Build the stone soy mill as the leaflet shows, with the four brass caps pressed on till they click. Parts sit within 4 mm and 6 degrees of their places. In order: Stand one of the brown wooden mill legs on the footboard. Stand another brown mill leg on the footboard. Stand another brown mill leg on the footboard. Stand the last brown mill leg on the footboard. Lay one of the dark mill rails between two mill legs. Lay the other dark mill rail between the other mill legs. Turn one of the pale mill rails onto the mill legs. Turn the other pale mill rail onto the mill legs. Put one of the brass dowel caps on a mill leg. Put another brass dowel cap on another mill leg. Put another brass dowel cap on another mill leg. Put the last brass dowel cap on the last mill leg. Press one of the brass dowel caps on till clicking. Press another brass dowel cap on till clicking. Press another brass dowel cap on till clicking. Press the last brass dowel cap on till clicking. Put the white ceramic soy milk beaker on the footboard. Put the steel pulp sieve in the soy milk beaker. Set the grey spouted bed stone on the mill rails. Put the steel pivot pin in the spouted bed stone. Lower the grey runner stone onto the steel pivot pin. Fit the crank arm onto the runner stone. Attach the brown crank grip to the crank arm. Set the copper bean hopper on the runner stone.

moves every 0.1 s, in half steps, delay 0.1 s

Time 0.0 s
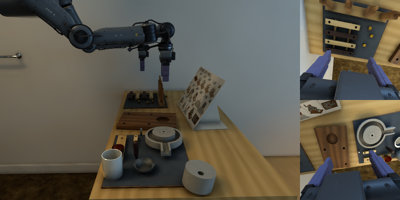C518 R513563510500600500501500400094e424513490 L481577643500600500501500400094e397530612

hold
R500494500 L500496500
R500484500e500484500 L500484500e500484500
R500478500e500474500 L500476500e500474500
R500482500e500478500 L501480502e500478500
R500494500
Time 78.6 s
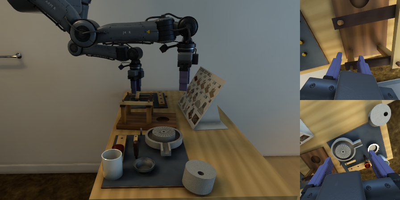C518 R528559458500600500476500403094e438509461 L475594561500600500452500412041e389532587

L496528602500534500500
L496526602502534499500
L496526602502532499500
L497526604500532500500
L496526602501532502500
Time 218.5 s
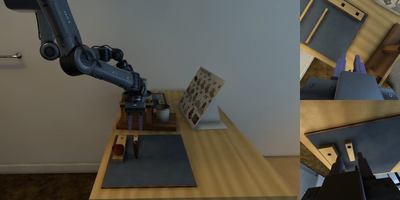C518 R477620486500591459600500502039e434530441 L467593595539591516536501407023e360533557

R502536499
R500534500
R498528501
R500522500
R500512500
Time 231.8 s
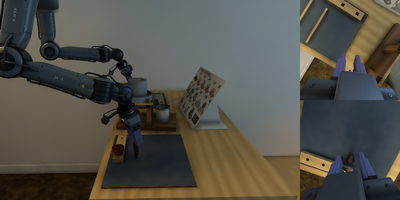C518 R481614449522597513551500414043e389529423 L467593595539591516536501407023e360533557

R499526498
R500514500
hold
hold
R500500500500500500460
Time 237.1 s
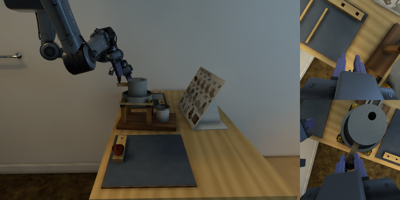C518 R454566545524596514551499414022e433530449 L467593595539591516536501407023e360533557

R500510500
R500510500
R502508499
R500504500
R500502500
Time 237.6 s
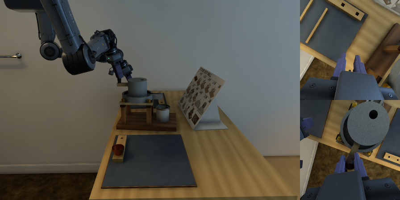C518 R454569545524596514551499414022e432530449 L467593595539591516536501407023e360533557

hold
hold
R500500500500500500512
hold
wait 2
R500486500
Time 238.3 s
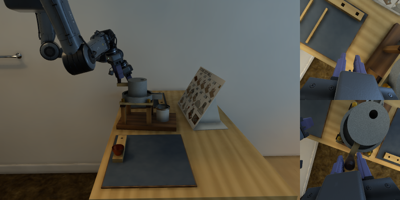C518 R454569545524596514551499414034e432530449 L467593595539591516536501407023e360533557

R500462500
R502440492
R502424477500502500500
R505448452500504500536
R507498425500506500500
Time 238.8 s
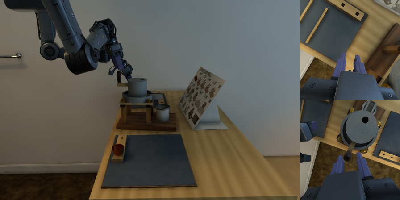C518 R455555542525596514550500414034e435530449 L467593595539591516536501407023e360533557

R506536409498508501500
R507552410498508501500
R508556415500506500500
R506558416500506500500
R506560416500508500500
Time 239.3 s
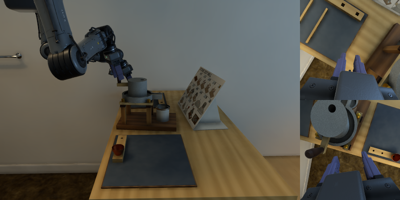C518 R457566518525596512545500411066e431530426 L467593595539591516536501407023e360533557

R508560415501508502500
R508558415500506500500
R506558416498506501500
R509558416500508500500
R506560416500508500500
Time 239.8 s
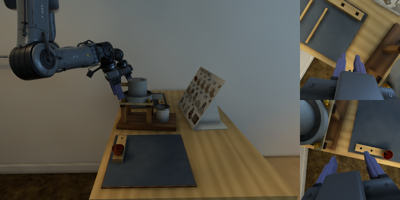C518 R459582494524596510539500408070e414526406 L467593595539591516536500407023e360533557

R508558415500506500500
R509558416500506500500
R506560416500506500500e435482494
R508558415500508500500e455484493
R509556414498508501500e465486496
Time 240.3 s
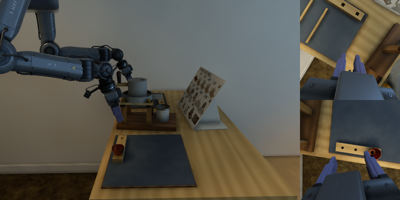C518 R461599471525597509533501406070e389521402 L467593595539591516536501407023e360533557

R507558417498506501500e473488498
R506550427500506500500
R504538443
R504524465500504500500
R500510486
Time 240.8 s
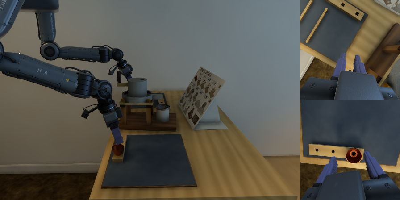C518 R463612451525597507527500404070e383518402 L467593595539591516536501407023e360533557

R499502498
hold
hold
R500514500
R499530498
R499536498
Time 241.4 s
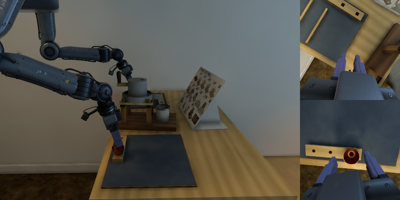C518 R463614450525597507527500404070e383518402 L467593595539591516536501407023e360533557

R499536498
R500530500
R500520500
R500510500
hold
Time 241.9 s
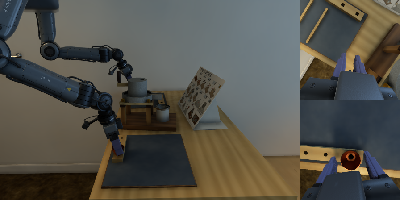C518 R462622450525597507527500404070e386520404 L467593595539591516536501407023e360533557

R500500500
R500500500499498498460
R500500500500498500460
R500500500500500500460
hold
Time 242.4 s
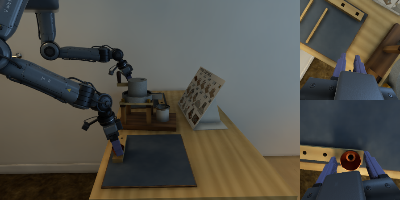C518 R462623450525597507528500404070e386520404 L467593595539591516536501407023e360533557

hold
R500500500500500500460
R500500500500500500490
R500500500500500500490
R500500500500500500490
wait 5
R500472500
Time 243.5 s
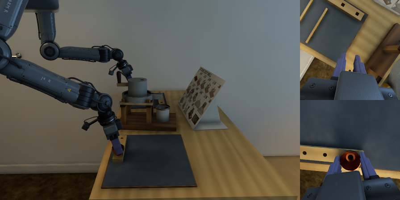C518 R462623450525597507527500404048e386520404 L467593595539591516536501407023e360533557

R502444503
R505424518
R510416539
R515420557
R519428571
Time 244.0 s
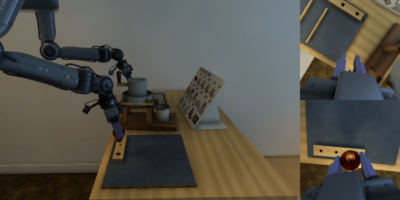C518 R464605456525597507527500404048e383518402 L467593595539591516536501407023e360533557

R521438582
R523444585
R524446587
R522446588
R522448588
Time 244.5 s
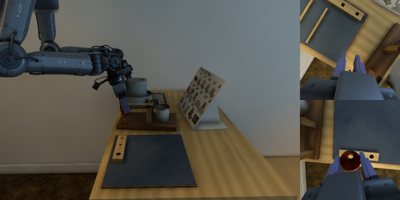C518 R470588479525597507527500404048e394524407 L467593595539591516536501407023e360533557

R521448586
R522446588
R522446588
R522448588
R521448586
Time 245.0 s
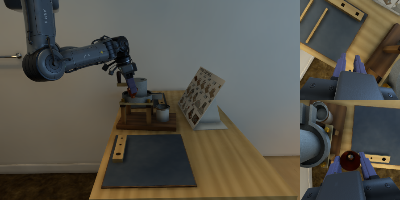C518 R476574503525597507527500404048e415530420 L467593595539591516536501407023e360533557

R521446586
R522446588
R524450587
R523454585
R520466584
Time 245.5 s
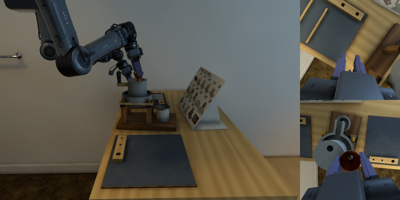C518 R482559527525597507527500404048e430531442 L467593595539591516536501407023e360533557

R520484580
R514512555
R507532529
R501526509
R501508502
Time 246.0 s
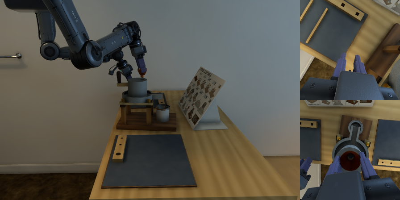C518 R485560542525597507527500404048e437528458 L467593595539591516536501407023e360533557

hold
hold
hold
R499502498
R498506497
R496508498
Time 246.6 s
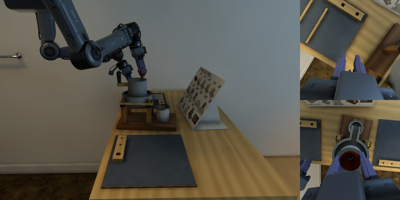C518 R485561542525597507527500404048e437528457 L467593595539591516536501407023e360533557

R496508498501500497500
R499508498
R500510500
R500510500
R500508500
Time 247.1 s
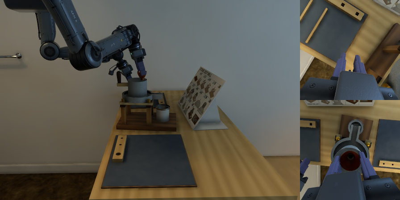C518 R485564542526596507528500404048e436528456 L467593595539591516536501407023e360533557

R500508500
R500510500
R500510500
R500510500
R500506500
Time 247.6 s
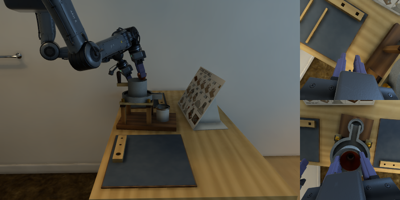C518 R485566542526596507527500404048e436529455 L467593595539591516536501407023e360533557

R500504500
hold
hold
R500500500
hold
L500500500
hold
R500500500500500500513
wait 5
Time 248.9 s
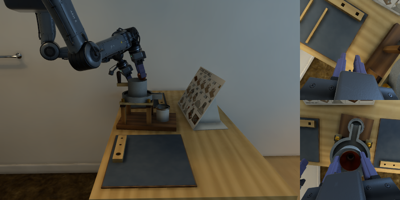C518 R485566542526596507527500404061e436529455 L467593595539591516536501407023e360533557

R500490500
R501464497
R508450483
R521456447
R531474414
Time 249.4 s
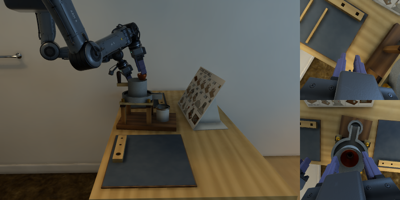C518 R486560540526596508527500404061e437528455 L467593595539591516536501407023e360533557

R538490400
R540498399
R539500397
R536500404
R528500425
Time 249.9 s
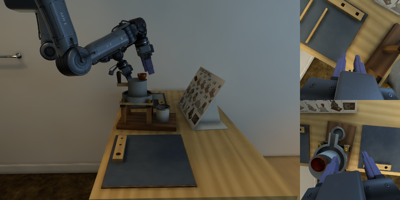C518 R497556511526596508528500404061e426532440 L467593595539591516536500407023e360533557

R518500451
R509500477
hold
R501500502
hold
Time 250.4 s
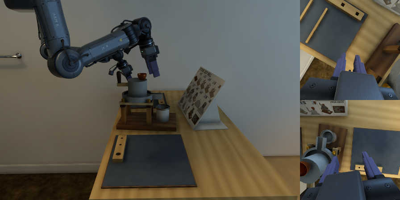C518 R500556502526596508528500404061e423533439 L467593595539591516536501407023e360533557

hold
hold
hold
hold
hold
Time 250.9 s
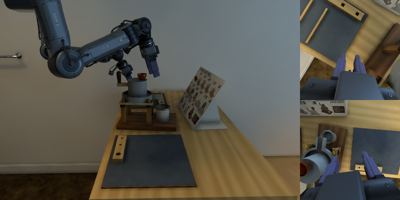C518 R500556502526596507527500404061e424532439 L467593595539591516536501407023e360533557

hold
hold
hold
hold
hold
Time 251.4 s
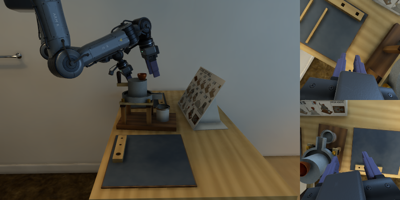C518 R500556502526596507527500404061e424532439 L467593595539591516536501407023e360533557

done
